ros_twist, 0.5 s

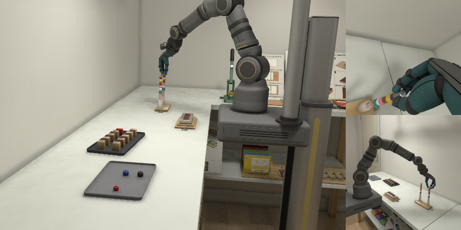R 444 -331 970, -1 2 -100, 60 -80 -2, 6, tips 10 30 104, 20 44 104, 4 53 106. Base. Camera 181 1403 1174, 12 -97 -23, -99 -13 3

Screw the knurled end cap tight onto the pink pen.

twist: {linear: {x: 0.000, y: -0.002, z: 0.001}, angular: {x: -0.02, y: -0.01, z: 1.26}}
gripper: {position: 0.019}
thumb: {thumb_x: 0.003, thumb_y: -0.010, thumb_z: 0.000}
index: {index_x: -0.001, index_y: 0.021, index_z: 0.002}
middle: {middle_x: 0.002, middle_y: 0.004, middle_z: 0.000}
cmd_vel: {linear: {x: 0.000, y: 0.000}, angular: {z: 0.000}}
